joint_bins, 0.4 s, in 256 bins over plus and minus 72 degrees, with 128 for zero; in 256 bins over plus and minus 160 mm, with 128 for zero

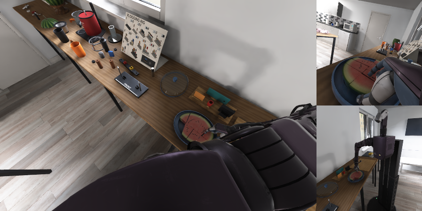R joints -2 79 -80 74 24 62 41, 170 -356 43, -3 55 -84, 78 53 32, 32, tips 13 9 105, 13 69 106, 5 38 53, -8 34 48, -18 35 44. Torso joints 850. Base. Head -19 61. Camera 111 -25 693, 46 -16 -88, -33 -95 0

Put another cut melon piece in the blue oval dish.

128 129 128 129 128 128 128 139 128 123 128 127 133 128 128 128 132 127 128 132 129 127 132 128 128 128 128 128 128
